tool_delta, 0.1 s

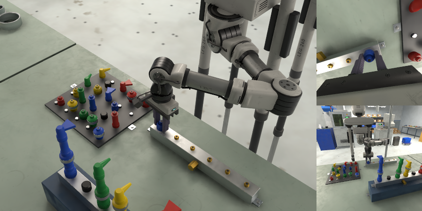R 11 914 906, 0 100 0, -66 0 75, 31. Base. Camera 966, 0 67 74, 100 0 0

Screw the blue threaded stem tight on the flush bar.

R498501500501499556469 B500500500
